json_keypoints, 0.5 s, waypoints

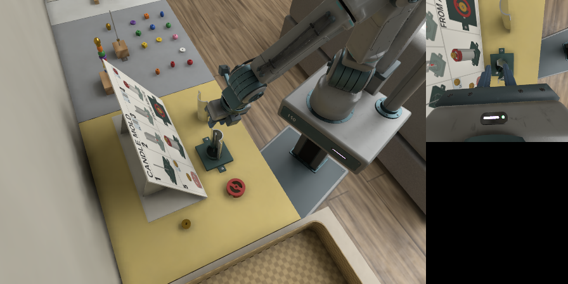R 449 -175 166, 7 -32 -95, -94 29 -16, 26. Camera 824 162 873, -38 -35 -85, -72 69 4
{"arm": {"points": [440.9, -136.2, 279.3, 470.6, -181.2, 169.6, 427.1, -167.8, 162.1]}}

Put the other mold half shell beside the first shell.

{"arm": {"points": [377.6, -287.8, 277.9, 416.5, -304.1, 163.2, 372.7, -291.5, 155.8]}}
